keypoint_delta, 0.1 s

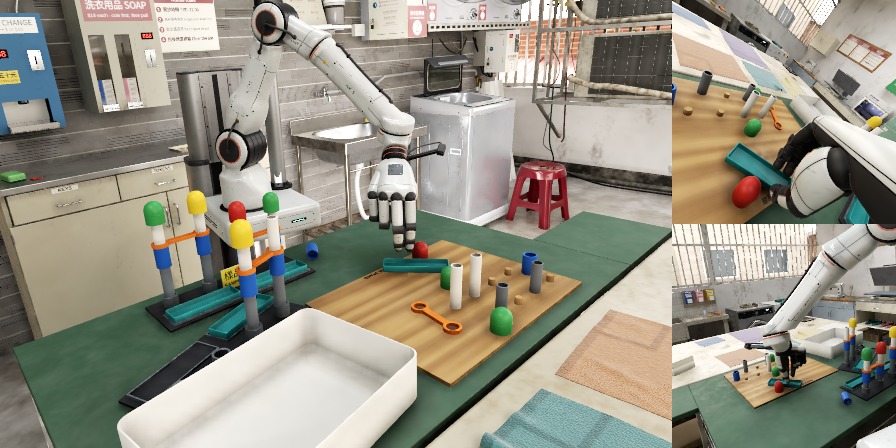R 135 430 1041, -2 99 -15, -15 -16 -98, 22, tips 21 45 177, 34 87 178, 9 88 178, -14 57 94, -30 55 84. Base. Camera 1317, -2 34 94, 100 6 0

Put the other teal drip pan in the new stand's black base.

R500513500498500495499501504t500500500i501499500m500500500r500500500l500500500 B500500500
